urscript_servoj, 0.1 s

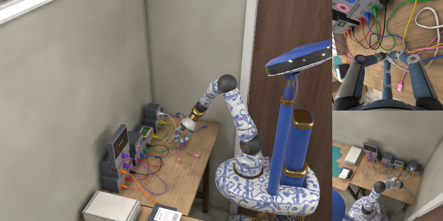R joints 30 24 -14 121 68 52 48, 477 -160 931, 53 40 -75, -60 -44 -66, 11, tips 0 -13 145, 13 6 145, -13 6 145. Torso joints 507. Base. Camera 140 1453 2189, 20 -82 -54, -98 -21 -4
servoj([0.5280, 0.4180, -0.2480, 2.1172, 1.1816, 0.9005, 0.8455])
rq_move(234)
set_thumb([0.000, -0.013, 0.145])
set_index([0.013, 0.006, 0.145])
set_middle([-0.013, 0.006, 0.145])
set_torso([0.507])
set_base([0.000, 0.000, 0.0000])

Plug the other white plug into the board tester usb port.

servoj([0.5031, 0.3943, -0.2444, 2.1455, 1.2986, 0.7877, 0.9197])
rq_move(241)
set_index([0.010, 0.006, 0.144])
set_middle([-0.010, 0.006, 0.144])
set_base([0.000, 0.000, 0.0001])
